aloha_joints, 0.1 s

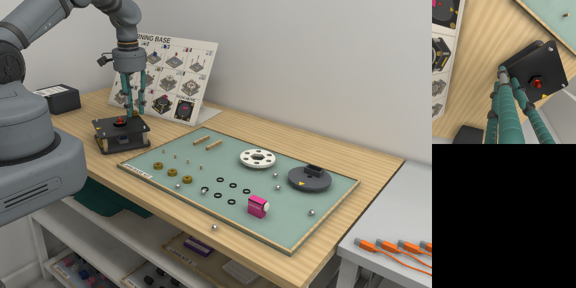R joints -75 56 56 64 -19 70 15, 554 305 878, 0 0 -100, -26 -96 0, 33. Torso joints 754. Camera -171 -648 1319, 69 58 -43, 64 -77 1
[-1.309, 0.984, 0.984, 1.119, -0.334, 1.216, 0.258, 0.26, 0.754]

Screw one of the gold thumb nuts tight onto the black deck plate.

[-1.254, 0.917, 0.956, 1.182, -0.320, 1.174, -0.196, 0.26, 0.755]
